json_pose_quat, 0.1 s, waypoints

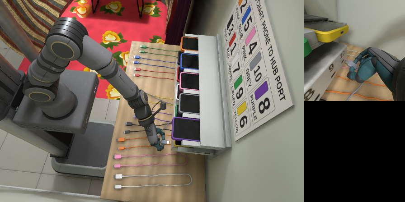R 519 -111 66, 61 -5 -79, -4 -100 3, 6, tips 15 26 90, 15 51 92, 5 38 53. Base. Camera 459 -325 832, -1 46 -89, 99 10 4
{"arm": {"position": [0.519, -0.111, 0.066], "rotation": [0.021, 0.946, -0.016, 0.323], "gripper": 0.006, "thumb": [0.015, 0.026, 0.090], "index": [0.015, 0.051, 0.092], "middle": [0.005, 0.038, 0.053]}, "base": [0.000, 0.000, 0.000]}

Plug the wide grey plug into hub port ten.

{"arm": {"position": [0.526, -0.112, 0.063], "gripper": 0.000, "thumb": [0.016, 0.032, 0.088], "index": [0.016, 0.046, 0.089]}, "base": [0.001, 0.000, 0.000]}
